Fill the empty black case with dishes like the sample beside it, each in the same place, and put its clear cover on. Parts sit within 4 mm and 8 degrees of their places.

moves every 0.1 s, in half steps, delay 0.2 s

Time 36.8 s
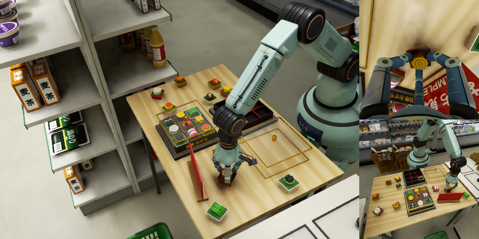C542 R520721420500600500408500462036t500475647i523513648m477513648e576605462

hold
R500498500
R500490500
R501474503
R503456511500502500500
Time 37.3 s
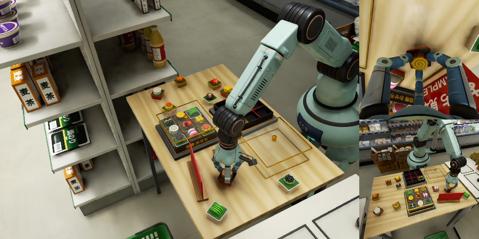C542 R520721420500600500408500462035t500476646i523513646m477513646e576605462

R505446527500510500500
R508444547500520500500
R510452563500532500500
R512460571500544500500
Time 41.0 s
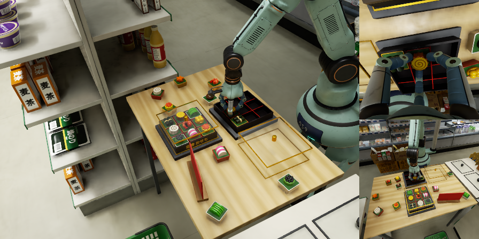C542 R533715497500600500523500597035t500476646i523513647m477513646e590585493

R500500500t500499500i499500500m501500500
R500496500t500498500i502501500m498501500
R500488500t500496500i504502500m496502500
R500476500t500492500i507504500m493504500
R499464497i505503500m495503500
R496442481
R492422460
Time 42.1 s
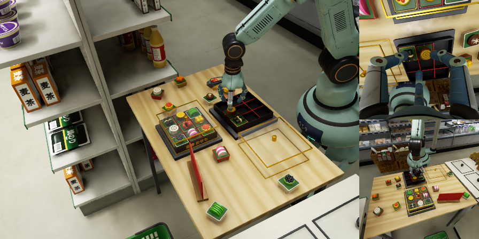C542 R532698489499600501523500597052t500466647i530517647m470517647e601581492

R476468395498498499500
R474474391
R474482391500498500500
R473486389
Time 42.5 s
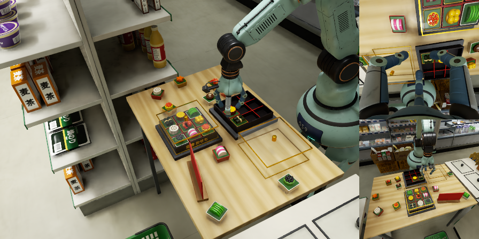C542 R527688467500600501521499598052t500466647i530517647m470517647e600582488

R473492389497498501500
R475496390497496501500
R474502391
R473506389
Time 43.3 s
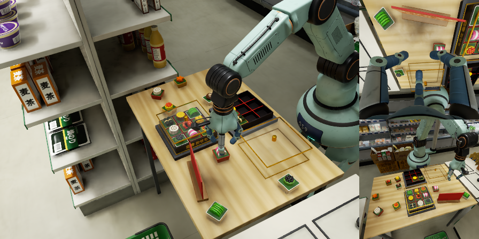C542 R516687419500600501518499598052t500466647i530517647m470517647e583596467

R475550404499498502500
R478564411
R484578428497498501500
R487586449497498501500
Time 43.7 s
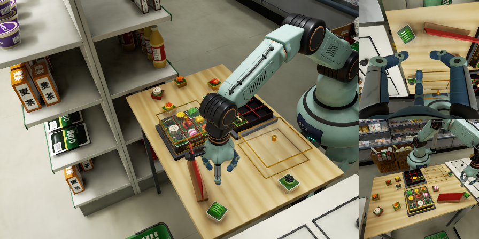C542 R511693399501600501517499599052t500466647i530517647m470517647e574612453

R492570476
R495546492
R498520499
hold
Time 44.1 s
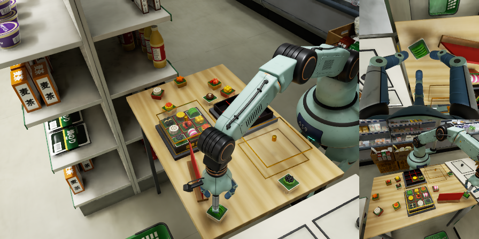C542 R508711385501600501516499599052t500466647i530517647m470517647e570628444

hold
hold
R501512503
R502526504
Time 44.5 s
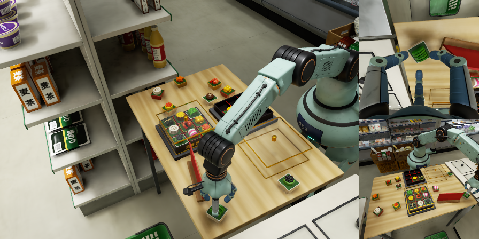C542 R508714385500600500516500599052t500466647i530517647m470517647e569629443

R501532503
R501528503
R501522503
R500512500
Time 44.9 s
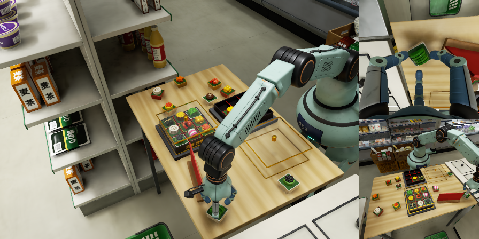C542 R508719386500600500516500599052t500466647i530517647m470517647e569630443

R500506500
R500502500
hold
hold
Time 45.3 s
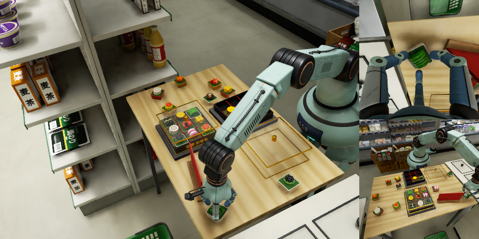C542 R508721386500600500516500599052t500466647i530517647m470517647e568631443

R498504499t500506500i494497500m505497500
R498508499t500512500i489494500m510494500
Rt500512500i489494500m511494500
Rt500502499i497498499m503498499
Rt500504498i495497497m506496497
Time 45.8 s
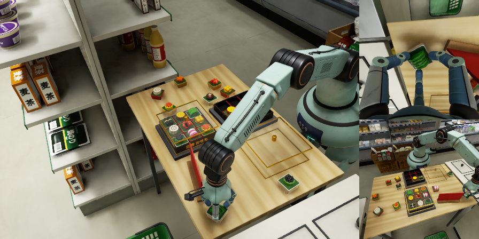C542 R508722386500600500516500599042t500472647i525515647m474515647e568631443

Rt500507496i491495495m510493494
Rt500508497
R500496500t500505498i495498498m506496497
R500484500
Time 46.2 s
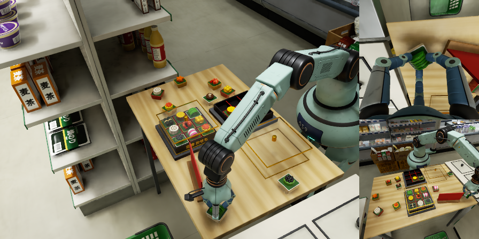C542 R508722386500600500516500599034t500475646i521512646m478513646e568631443

R502464501m506495498
R503436507
R503412514
R505400529500502500500
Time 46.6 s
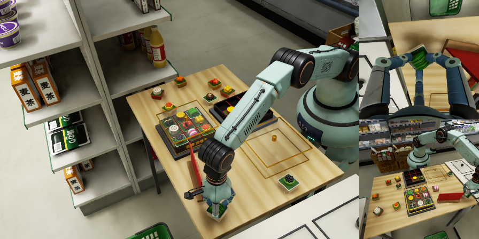C542 R508719386500600500516500599034t500475646i521512646m478513646e569630443

R507400545500504500500t500506498i494496498m508494497
R509404560500506500500t500507497i493496497m509493496
R512416571501508498500i493495497
R513428584501508498500
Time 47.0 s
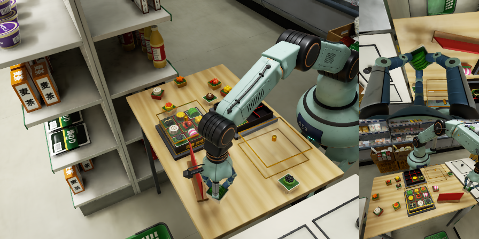C542 R509698392500600499517501599034t500475646i521512646m478513646e573617450

R515438592503510499500
R517450601503510499500i493496497m509492496
R517460605501512498500
R518470608500512500500
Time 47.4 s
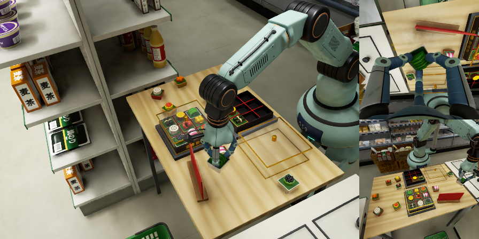C542 R511684407500600499522501597033t500475646i521511646m478513646e579601462

R516478609500510500500
R518484610501510498500
R518490610503512499500
R517498612503512499500
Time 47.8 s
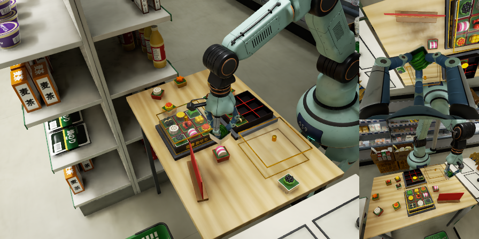C542 R515675432499600499531501595033t500475646i520511646m478512646e589590476

R517504612503510499500
R518508610501510498500
R518514608501510498500
R518520608503512499500
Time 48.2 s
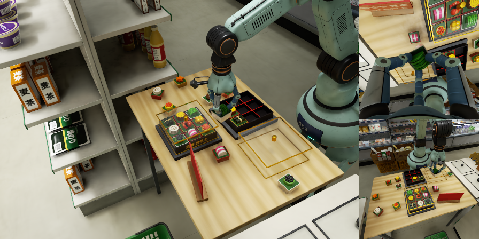C542 R519674457500600500539500592033t500475646i520511646m478512646e597583485

R516526609502512501500
R516532607502510501500
R515538604503510499500
R514548598503510499500
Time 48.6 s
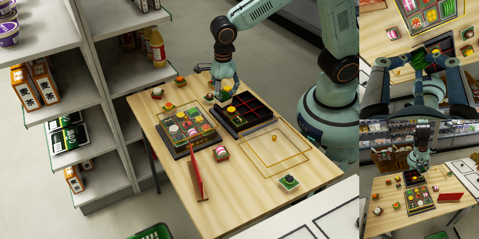C542 R522678478500600499546500589033t500475646i520511646m478512646e602580491

R513558593503508499500
R512568576500506500500
R509574557500504500500
R505562534503504499500
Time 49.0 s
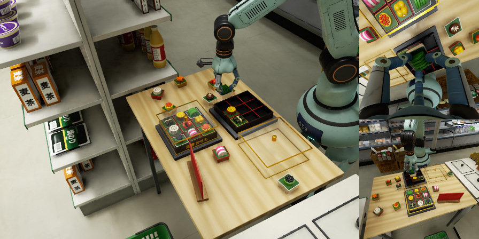C542 R526689502500600500553500585033t500475646i520511646m478512646e600581495

R501544513
R501522503
R500506500t500506498i498498499m506494497
hold
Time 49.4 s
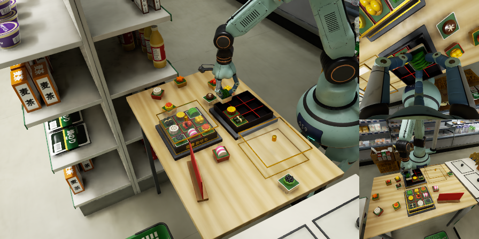C542 R527702511501600500556500583033t500475646i520511646m478512646e593584497

hold
R498514499
R498530499
R498540499
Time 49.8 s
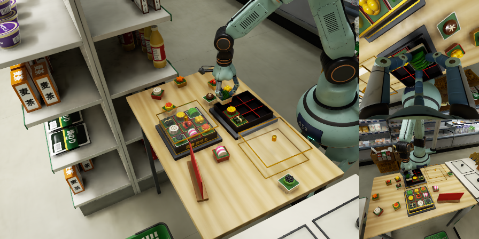C542 R527703511500600500556500583034t500475646i521511646m478512646e593584497

R500544500
R500538500
R500530500
R500522500
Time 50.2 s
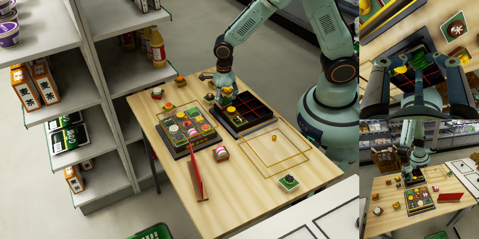C542 R527710511500600500555499583034t500475646i521511646m478512646e588586498

R500512500
R500504500
hold
R500500500
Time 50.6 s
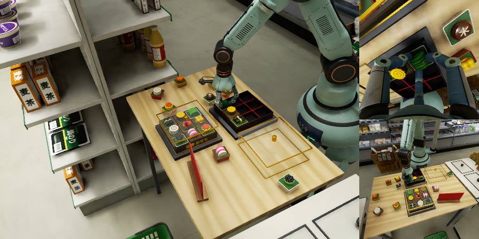C542 R527716511500600500556499583034t500475646i521511646m478512646e585588498

hold
Rt500505499i498499500m505495498
Rt500502500i499500500m502498500
R500498500t500499500i501500500m499501500
R500494500t500497500i503501500m497501500
R500488500t500495500i505502500m496502500
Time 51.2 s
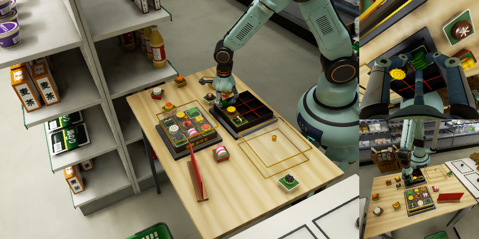C542 R527716511500600500556500583035t500474646i521512646m477513647e585588498

R500480500t500493500i506504500m494503500
R498470499t500495500i505504500m496503500
R491450492500498500500
R480432483
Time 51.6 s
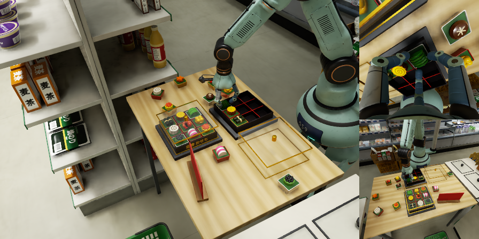C542 R527712511500600500555500583047t500468646i526514646m472516647e586587498

R465430466500496500500i501501500
R448436451500494500500
R437450442498492499500
R431462438498492499500
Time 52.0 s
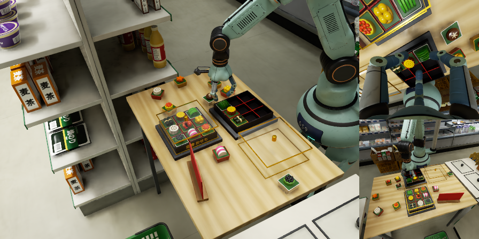C542 R521699505500600501553500585051t500466646i529517646m471517647e591585496

R432476439500494500500
R439484443499494502500
R457494459499494502500
R473500476
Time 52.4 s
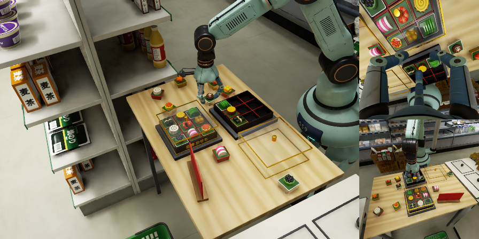C542 R506691492500600501549499587051t500466646i529517646m471517647e585588493

R488502490
R495502497
hold
R500500500500498500500
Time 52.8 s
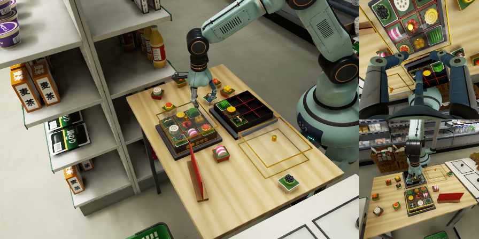C542 R501691487500600500547500588051t500466646i529517646m471517647e581591491

hold
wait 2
B499498500
B499493500
B498488500
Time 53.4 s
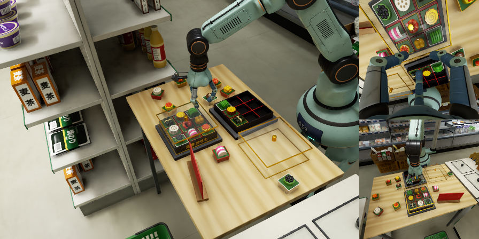C542 R501691487500600500546500589051t500466646i529517646m471517647e581591491

B497484500
B496479500
B495475500
B494472500
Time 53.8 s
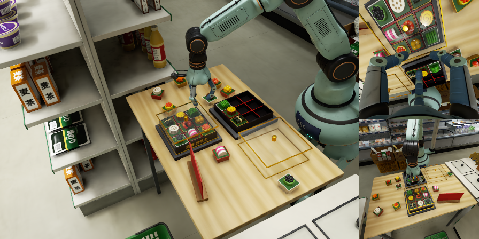C542 R500691492500600500546500589051t500466646i529517646m471517647e580591495

B494469500
B494467500
B493465500
B493463500
